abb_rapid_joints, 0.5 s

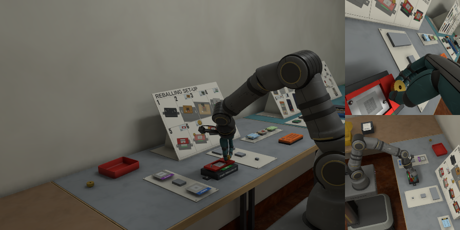R joints -19 15 -23 112 -41 44 92, 481 -98 51, 0 0 -100, 41 -91 0, 17, tips 13 23 105, 18 53 106, 3 53 105. Torso joints 391. Base. Camera -229 838 487, 71 -67 -23, -69 -72 -5
MoveAbsJ [-19.1,15.4,-22.5,112.2,-40.6,43.7,91.6], vmax, fine, tool0;
g_MoveTo 17.3;
Set_thumb [13.0,23.2,104.7];
Set_index [17.6,53.0,105.6];
Set_middle [3.0,53.1,104.8];
Set_torso [390.8];
Set_base [0.0,0.0,0.0];

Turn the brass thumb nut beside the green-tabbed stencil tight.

MoveAbsJ [-15.0,41.7,-26.1,74.9,-11.6,90.1,129.8], vmax, fine, tool0;
g_MoveTo 2.6;
Set_thumb [14.7,41.2,99.2];
Set_index [17.4,42.5,102.5];
Set_middle [3.5,50.0,103.9];
Set_base [0.1,0.0,0.0];
